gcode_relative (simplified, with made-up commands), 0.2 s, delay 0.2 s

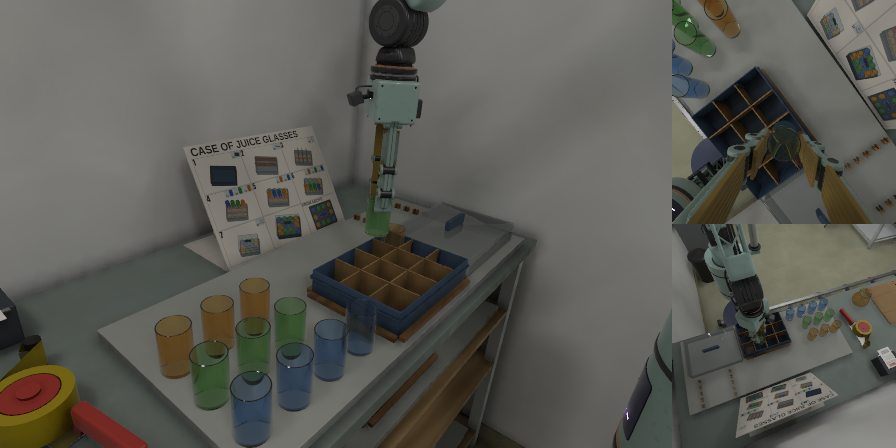R 675 32 1044, 0 2 -100, 71 -71 -1, 52. Camera 202 780 1363, 57 -72 -40, -77 -64 5

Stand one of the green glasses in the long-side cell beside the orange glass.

G91 G1 X-0.6 Y-0.6 Z-0.9 A0.0 B0.0 C0.0 S42.3
